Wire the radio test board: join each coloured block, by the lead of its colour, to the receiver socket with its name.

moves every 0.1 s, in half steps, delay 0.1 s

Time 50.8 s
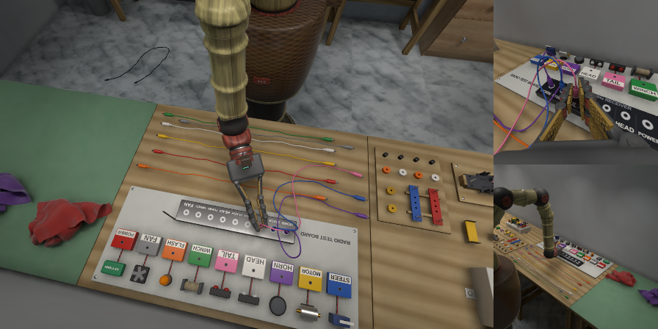C565 R507657282525540412404497472011e494527359

hold
hold
R499504504
R501496503
R501494503
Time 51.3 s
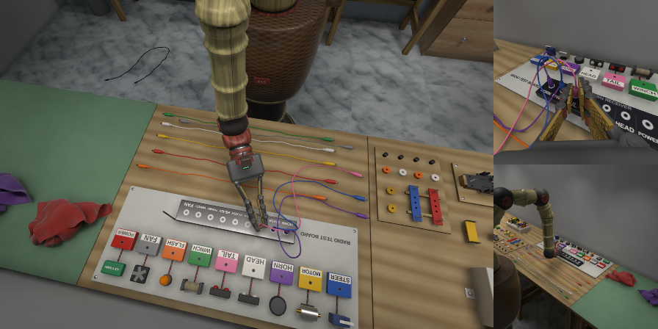C565 R507657282525540412404497472011e494526359

hold
hold
hold
R498496503500500500510
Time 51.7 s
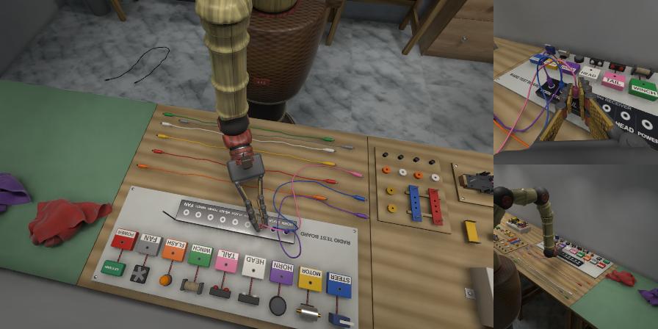C565 R507657282524542413404497472011e495525360

R498496503500500500507
hold
hold
hold
hold
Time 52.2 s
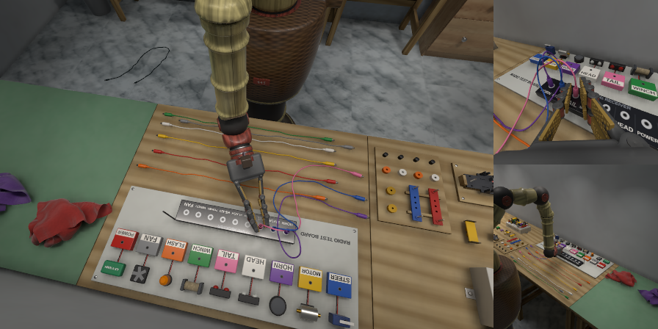C565 R507657282524542413404497472018e495525360

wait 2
R498492511501500498500
R495482521501500496500
R489470541503500495500
R485458557504500498506
